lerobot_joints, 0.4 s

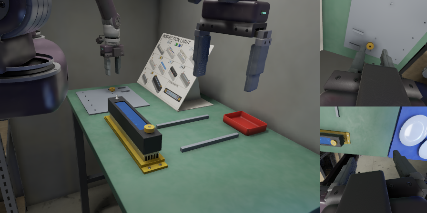R joints 23 8 22 105 0 46 -41, 382 -321 292, 0 1 -100, 30 -95 -1, 94. L joints 35 37 33 81 1 29 -113, 405 427 103, 0 -1 -100, -97 -23 0, 40. Torso joints 833. Base. Camera 85 -641 405, 44 81 -39, 89 -46 5
{"right_j1.pos": 22.7, "right_j2.pos": 7.7, "right_j3.pos": 21.5, "right_j4.pos": 105.1, "right_j5.pos": 0.5, "right_j6.pos": 45.8, "right_j7.pos": -40.8, "right_grip.pos": 100, "left_j1.pos": 35.0, "left_j2.pos": 37.4, "left_j3.pos": 32.8, "left_j4.pos": 80.8, "left_j5.pos": 1.2, "left_j6.pos": 29.2, "left_j7.pos": -112.8, "left_grip.pos": 43, "t1.pos": 833.3, "forward.pos": 0.0, "left.pos": 0.0, "turn_left.pos": 0.0}

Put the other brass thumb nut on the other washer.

{"right_j1.pos": 22.8, "right_j2.pos": 7.6, "right_j3.pos": 21.6, "right_j4.pos": 105.1, "right_j5.pos": 0.4, "right_j6.pos": 45.8, "right_j7.pos": -40.8, "right_grip.pos": 100, "left_j1.pos": 37.3, "left_j2.pos": 47.6, "left_j3.pos": 32.2, "left_j4.pos": 73.0, "left_j5.pos": 0.9, "left_j6.pos": 27.2, "left_j7.pos": -102.6, "left_grip.pos": 43, "t1.pos": 833.4, "forward.pos": -0.1, "left.pos": -0.1, "turn_left.pos": 0.0}
